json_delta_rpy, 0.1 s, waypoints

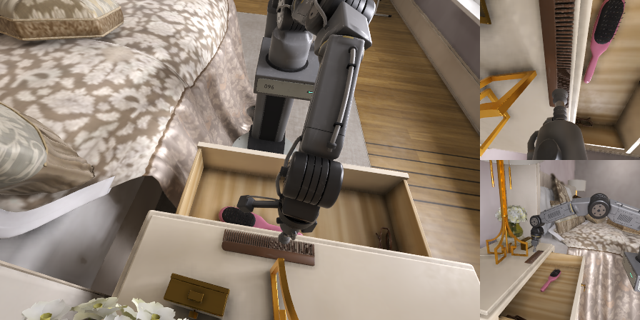R 728 20 876, 12 0 -99, -97 -23 -12, 40. Camera 904 -71 1357, -60 -5 -80, -15 99 5

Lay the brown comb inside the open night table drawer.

{"arm": {"position": {"x": 1.9, "y": -3.0, "z": -5.0}, "rotation": {"roll": 0.1, "pitch": -0.1, "yaw": 0.2}}}
